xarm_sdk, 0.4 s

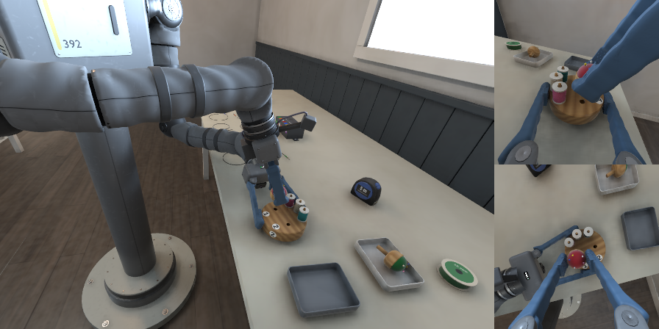R 608 111 91, 26 25 -93, 70 -72 0, 37. L 631 112 24, 82 -49 -31, -51 -86 0, 108. Camera 778 -276 415, -48 70 -53, 79 60 8
right.set_servo_cartesian([608.3, 110.9, 91.0, 179.8, -21.0, 44.2])
right.set_gripper_position(256)
left.set_servo_cartesian([630.9, 112.4, 24.3, 179.8, -72.1, -30.8])
left.set_gripper_position(743)

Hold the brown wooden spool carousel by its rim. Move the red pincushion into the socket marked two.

right.set_servo_cartesian([628.2, 101.4, 90.4, 179.8, -21.0, 44.1])
right.set_gripper_position(182)
left.set_servo_cartesian([630.7, 113.4, 16.4, 179.8, -71.8, -30.7])
left.set_gripper_position(665)
